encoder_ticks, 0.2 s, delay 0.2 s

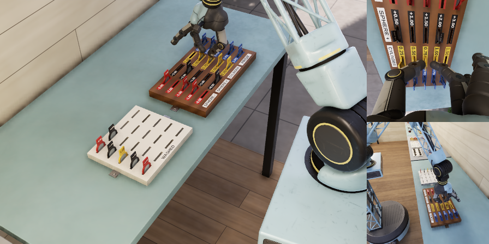R joints 27 41 -24 102 32 38 -62, 565 -478 86, 10 -2 -99, 98 -14 11, 10, tips 0 -18 176, 30 110 168, 0 15 178, -30 109 169. Torso joints 541. Camera 69 738 996, 32 -65 -69, -91 -41 -4
2351,2520,1770,3209,2413,2484,1343,10,0,-18,176,30,110,168,0,15,178,-30,109,169,541

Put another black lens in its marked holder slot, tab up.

2249,2480,1754,3276,2416,2457,1410,10,0,-19,176,30,124,157,0,15,178,-30,124,158,542
